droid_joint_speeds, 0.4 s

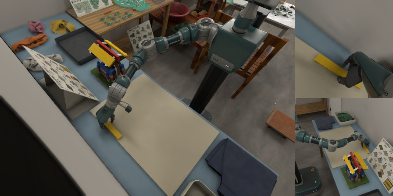R joints 72 33 -76 54 60 -49 26, 757 -232 32, 1 0 -100, 100 0 1, 22, tips 15 21 125, 15 72 126, 7 44 74, -9 40 66, -21 40 59. Torso joints 638. Base. Camera 902 149 835, -44 -36 -82, -69 72 6

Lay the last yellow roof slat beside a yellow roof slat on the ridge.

[-0.03, -0.02, 0.00, -0.04, 0.00, 0.03, -0.01, 0.77, 0.000, 0.000, 0.000, 0.000, 0.000, 0.000, 0.000, 0.000, 0.000, 0.000, 0.000, 0.000, 0.000, 0.000, 0.000, 0.000, 0.000, 0.000, 0.000]
